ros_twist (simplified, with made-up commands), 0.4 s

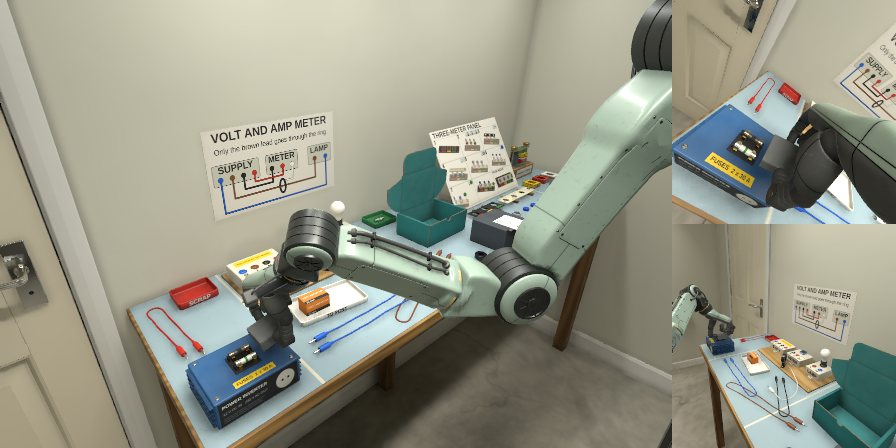R 500 433 93, 0 0 -100, 100 -9 0, 29, tips 22 24 129, 22 89 131, 8 54 76, -14 52 67. Base. Camera 7 727 572, 66 -62 -43, -69 -72 -2

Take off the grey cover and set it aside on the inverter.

twist: {linear: {x: -0.030, y: 0.002, z: -0.023}, angular: {x: 0.00, y: 0.00, z: 0.00}}
gripper: {position: 0.013}
thumb: {thumb_x: 0.000, thumb_y: 0.000, thumb_z: 0.000}
index: {index_x: 0.000, index_y: 0.000, index_z: 0.000}
middle: {middle_x: 0.000, middle_y: 0.000, middle_z: 0.000}
ring: {ring_x: 0.000, ring_y: 0.000, ring_z: 0.000}
cmd_vel: {linear: {x: 0.000, y: 0.000}, angular: {z: 0.000}}
